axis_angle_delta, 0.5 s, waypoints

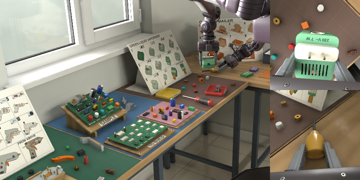R 579 -196 760, 45 75 -48, 86 -51 0, 35. L 474 10 872, 0 0 -100, -68 -73 0, 66. Base. Camera -827 1508 1478, 75 -56 -36, -62 -78 -6

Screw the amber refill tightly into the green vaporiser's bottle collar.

right position: 0.0 0.0 3.5; rotation: -0.52 -0.85 0.07 0.3; gripper: 2.6
left position: 0.8 3.9 2.9; rotation: 0.00 0.00 -1.00 51.8; gripper: 5.6
base: 0.0 0.0 0.0
